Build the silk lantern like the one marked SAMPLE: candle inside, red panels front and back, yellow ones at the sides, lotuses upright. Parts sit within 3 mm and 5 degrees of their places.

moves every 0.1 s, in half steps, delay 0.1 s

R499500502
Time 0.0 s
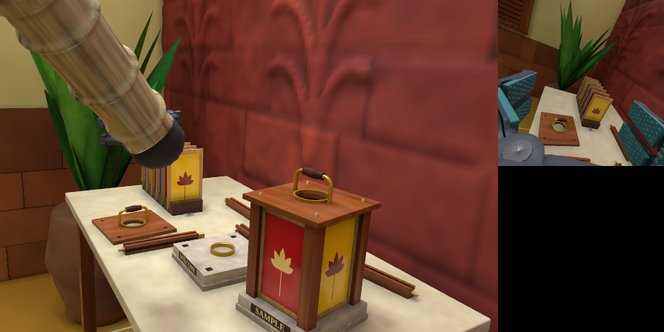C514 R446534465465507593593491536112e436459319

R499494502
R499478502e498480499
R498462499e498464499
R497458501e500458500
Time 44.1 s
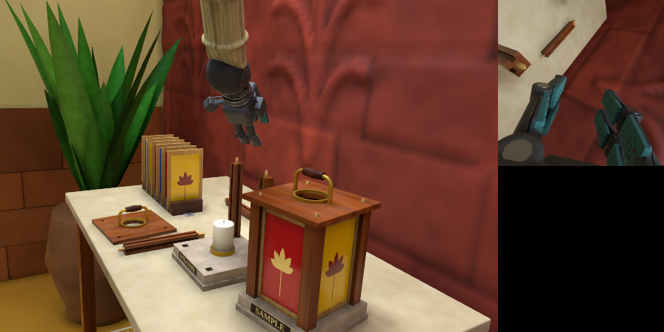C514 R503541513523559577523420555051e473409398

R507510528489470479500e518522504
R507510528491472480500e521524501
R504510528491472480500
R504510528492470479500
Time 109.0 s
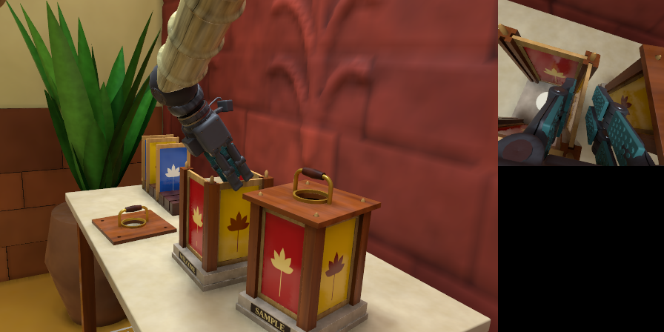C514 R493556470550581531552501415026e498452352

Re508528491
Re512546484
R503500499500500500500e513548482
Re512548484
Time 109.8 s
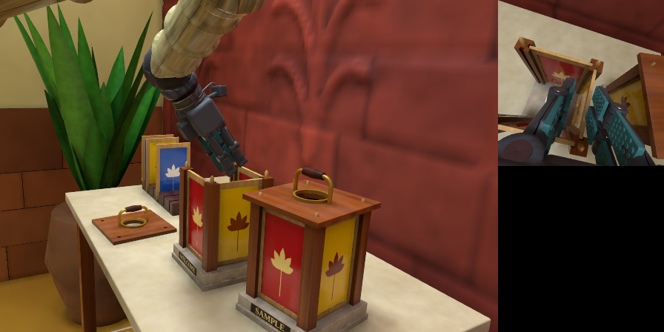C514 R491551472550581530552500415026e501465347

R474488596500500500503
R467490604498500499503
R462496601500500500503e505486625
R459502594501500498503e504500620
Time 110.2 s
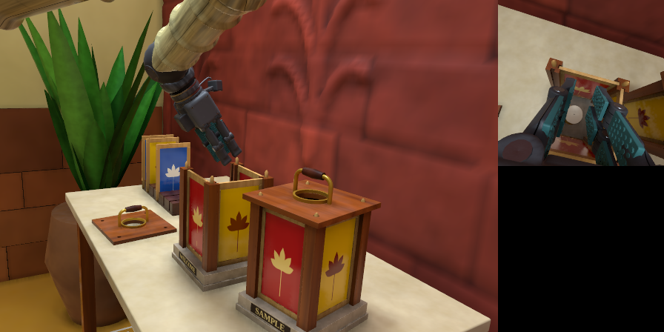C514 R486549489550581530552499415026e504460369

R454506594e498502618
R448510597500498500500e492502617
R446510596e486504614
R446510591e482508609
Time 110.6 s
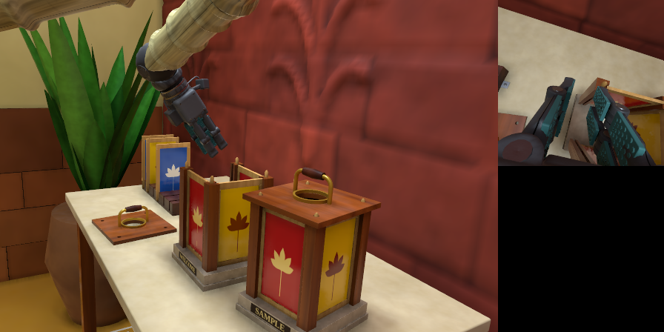C514 R476551510550581530552499415029e503460396

R447512590e477508606
R449510591e474512604
R448508592e472516600
R448508592e466514597
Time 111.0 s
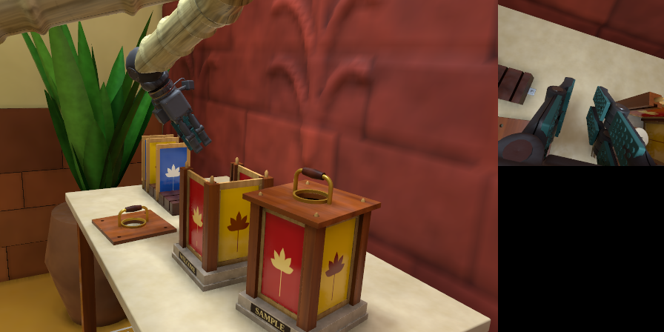C514 R465553531550581530552499415029e498462420

R452506593e461514594
R456502595e460516588
R455502597e458516584
R456500598e450512585
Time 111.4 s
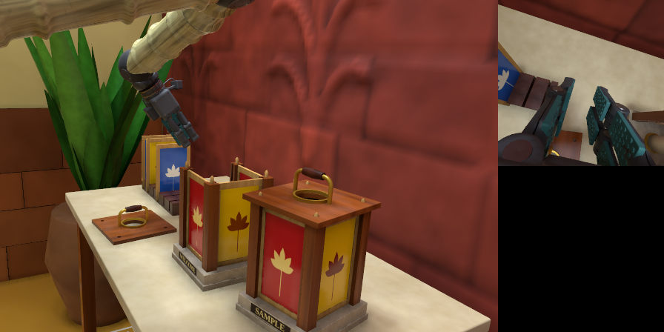C514 R454554551550581530552499415029e490465441

R457500596e449512579
R457500596e448520576
R457500596e445520574
R456500595e443530573
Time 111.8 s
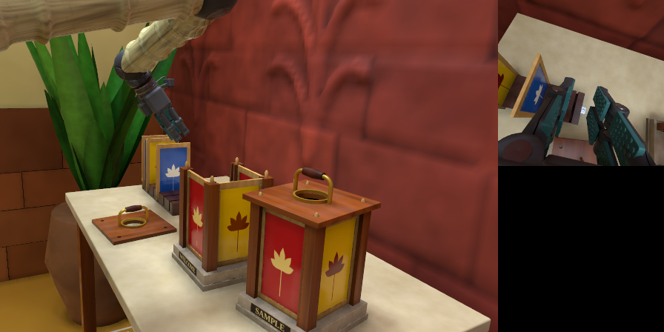C514 R445555573550581530552499415029e478469460

R454498594e444538569
R454500594e440540567
R455502592e431528566
R454504587e429526562
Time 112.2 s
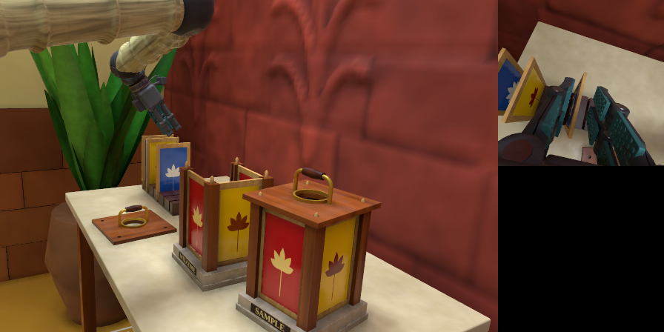C514 R435555594550581529552499415029e465476476

R458504573e436522550
R470502552e453516534
R485502533
R493500519
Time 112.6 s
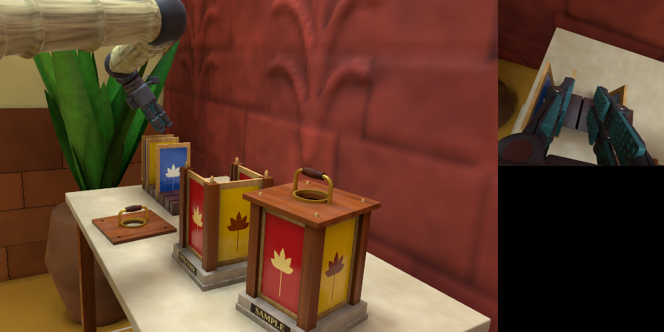C514 R426556610550581530552499415029e450481488

R494500510
hold
hold
hold
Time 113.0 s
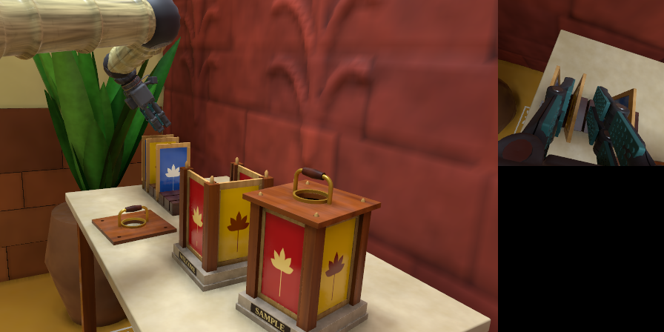C514 R424556613550581530552499415029e447482490

hold
hold
hold
R503500499
hold
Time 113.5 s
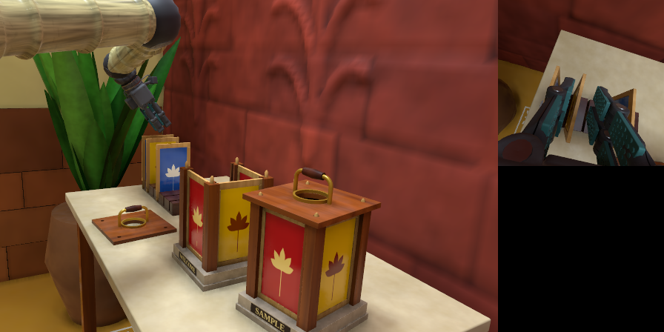C514 R424556613550581530552499415029e447482490

hold
hold
R502520501
R503542502e501530503
R505552503e500536504
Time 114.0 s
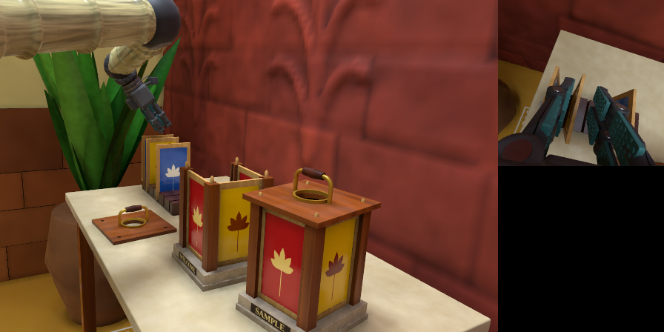C514 R425558613550581530552499415029e447483490

R507550504e503548502
R505540503e506548499
R503530502e507536500
R503514502e504522498
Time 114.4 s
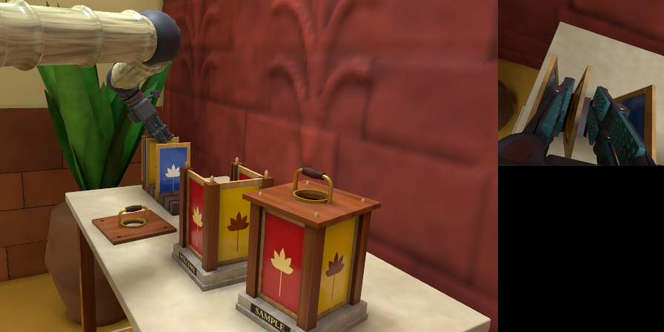C514 R426568613550581530552499415029e448492491

hold
hold
R500496500500500500471
hold
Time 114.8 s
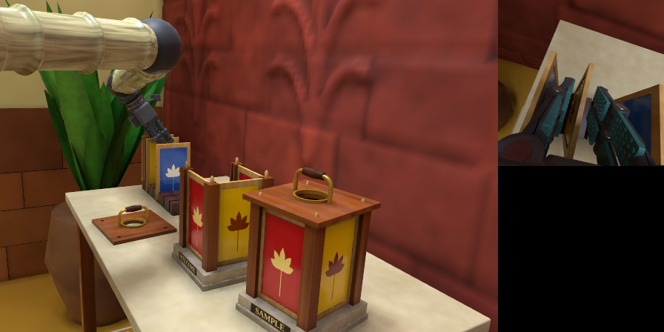C514 R427570614550581530552500415029e448495491

hold
hold
hold
hold
R500476500
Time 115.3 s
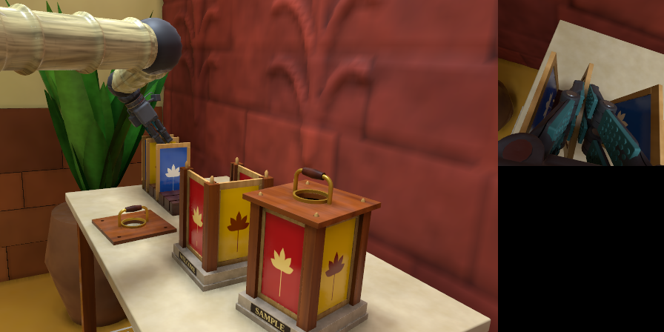C514 R427570614550581530552499415005e448495491

R500452500
R499430497e507462493
R501422494e513462487
R507408488502500501500e521454480
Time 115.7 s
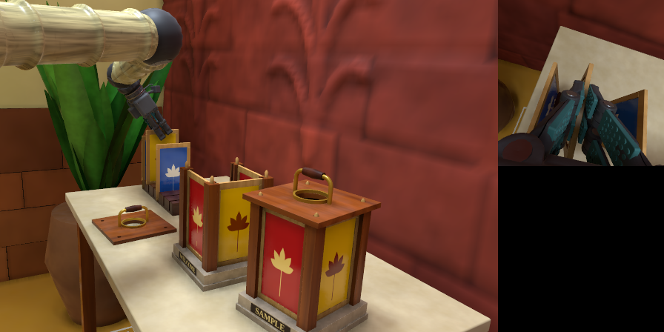C514 R426561613550581531553500415005e449490490

R509402477503500502500e529442471
R513398463505500503500e541438460
R518402452506498506500e554448451
R524412442506498506500e564454438
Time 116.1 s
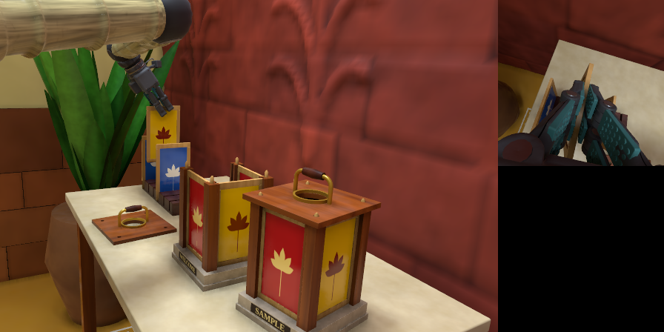C514 R428540609549581533553503415005e456478484

R530424432507500504500e566456430
R533432424507500504500e565456425
R534440418506500506500e565466420
R538450411e565474418
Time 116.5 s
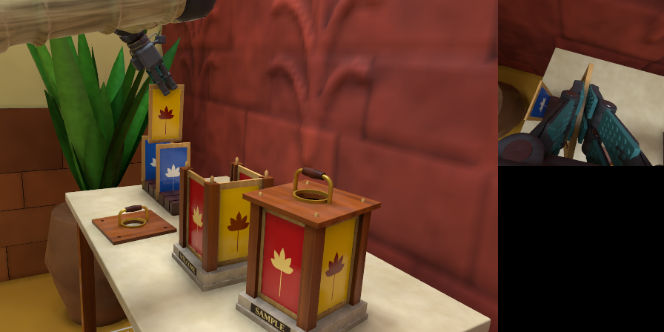C514 R434523594546580539554510416005e470468469

R543462407501500503500e562478414
R544470405e559480412
R544476402e554486411
R545484401e548484410
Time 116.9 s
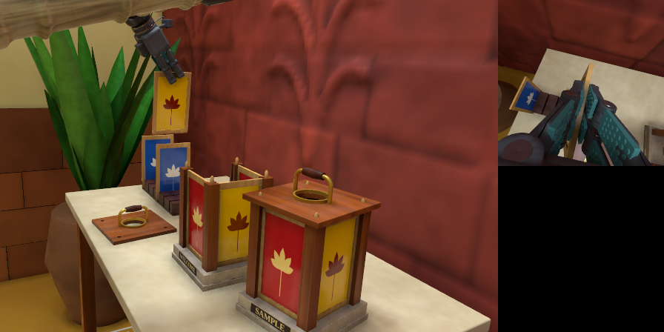C514 R443513574544580541554513417005e483462450

R547492400497502498500e544488410
R549496401493502496500e540492412
R549498401492502498500e536492412
R549500401492502498500e532492409
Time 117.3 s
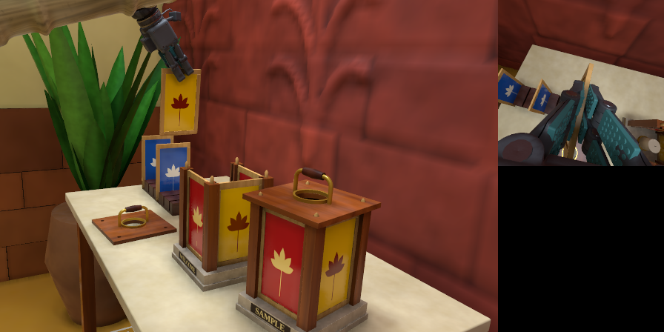C514 R453510552545580539554511416005e494460430

R547502400490502496500e529494407
R548502398490502496500e525496405
R550502399493502496500e523500401
R551500402493502496500e520502399
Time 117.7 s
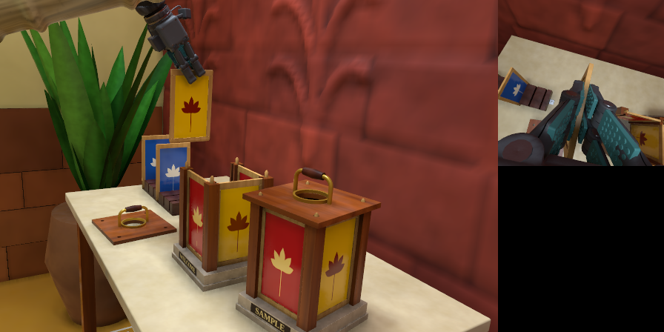C514 R464510530548581535553505416005e500459409

R551500402e514504396
R549498405494502499500e511504394
R546498411e506508398
R533502431498500499500e503512419
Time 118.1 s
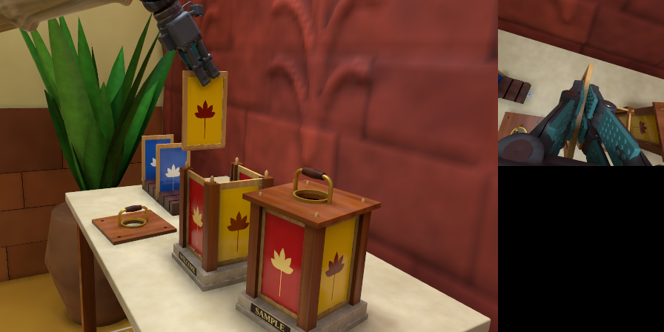C514 R475510509550581532553501415005e504459385

R521506454e502510443
R511506479e501508475
Re500504496
R500502500
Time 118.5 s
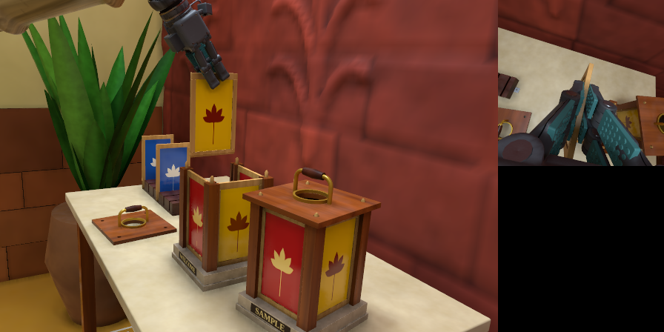C514 R480510498550580532553500415005e504462372

R500500500
R500500500
R501508503
R500516504
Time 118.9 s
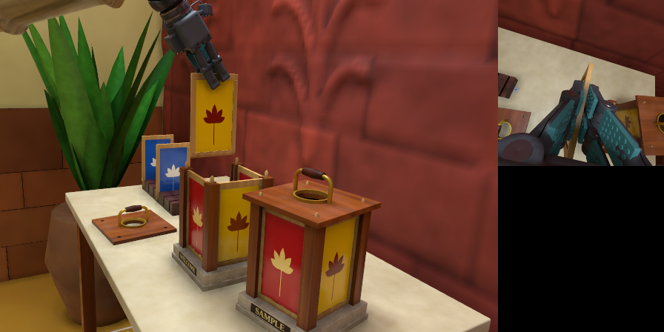C514 R480510498550581531553500415005e504462372

R501518503498500499500
R500516500
R498514499
R499512502
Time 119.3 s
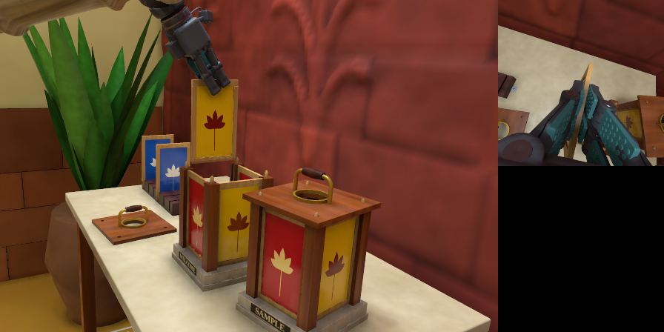C514 R480514498551581531553499415005e505463373

R499512502
R499512502
R500512500e504516500
R500512500e504514500
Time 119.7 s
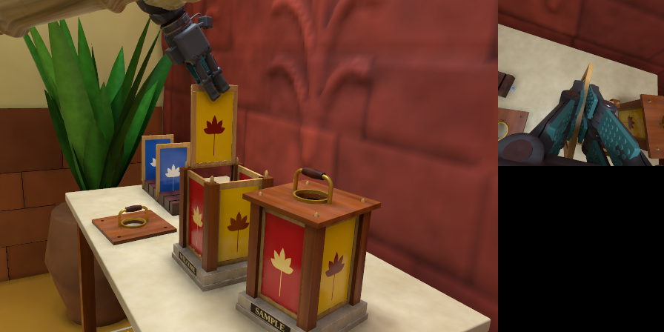C514 R480517498551581531553499415005e505464374

R500508500
hold
hold
hold
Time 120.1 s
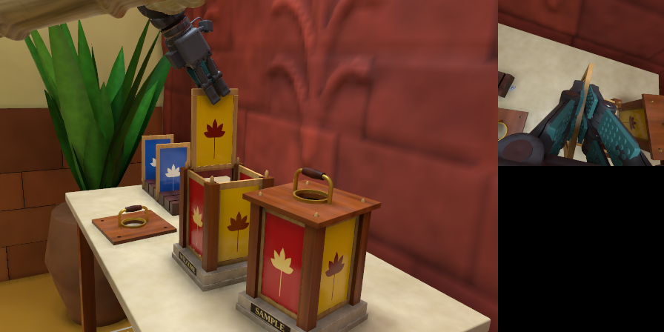C514 R480519498551581531553499415005e505465374

R500520500
R500542500
R500560500e507536507
R500570500e509544508
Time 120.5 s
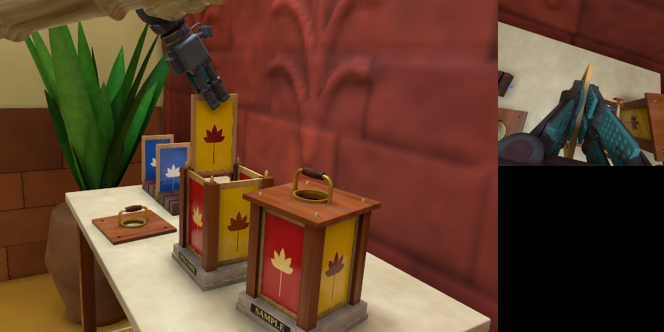C514 R480523498551581531553499415005e506467374

R500578500e509542508
R498578499e508544510
R498578499e506542509
R500578500e505542510
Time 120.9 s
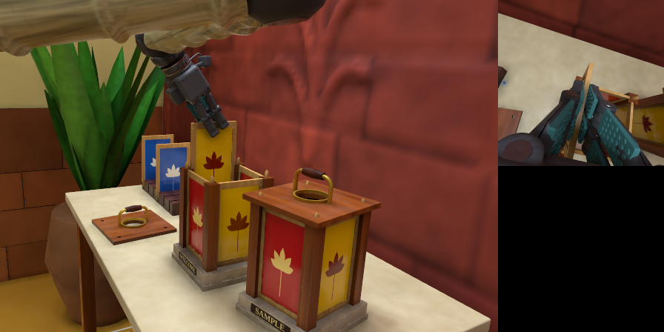C514 R480539498551581531553499415005e508477376

R500574500e505544510
R500570500e505540508
R498560499e503532507
R498544499e502526504
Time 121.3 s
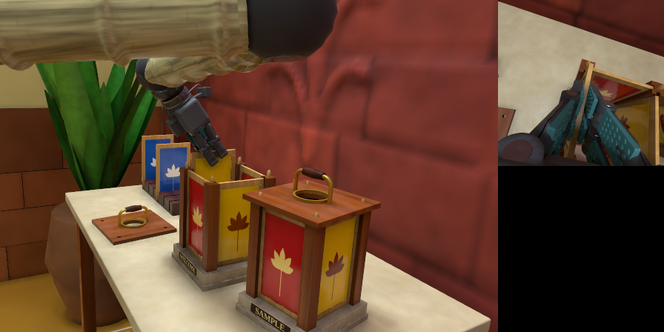C514 R480556498550581531553499415005e509486378

R500528500
R500520500
R500510500
hold
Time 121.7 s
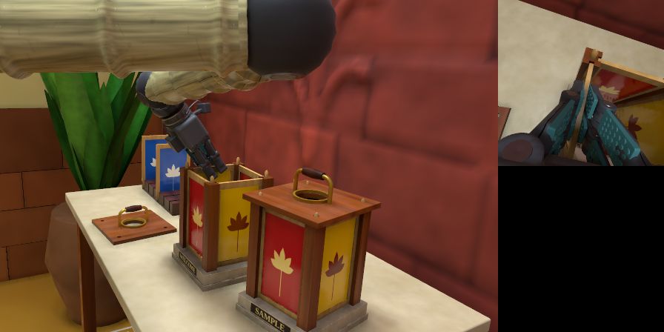C514 R480563498550581531553500415005e509490378

hold
R500504500500500500520
hold
hold
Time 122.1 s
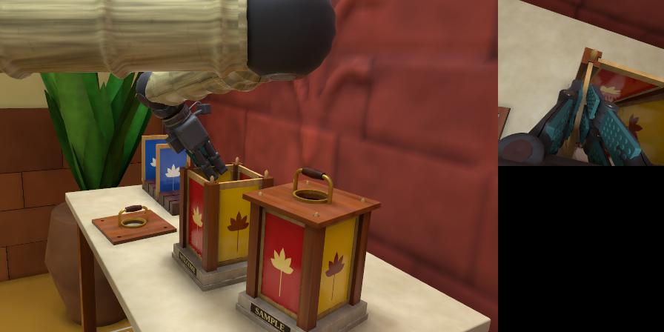C514 R480564498550581531553500415017e509490378

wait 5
R499500502
hold
R497500501
hold
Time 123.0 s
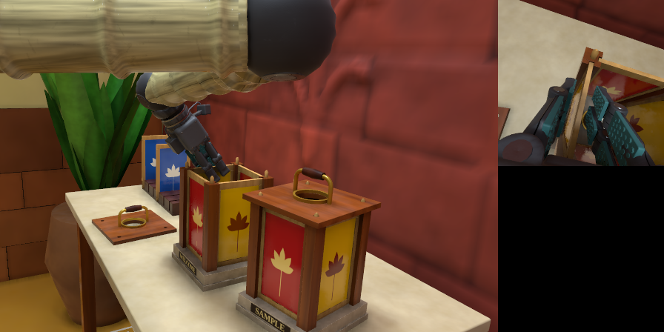C514 R480564498550581531553500415026e509490379

hold
hold
R490480494
R477456488e499478494
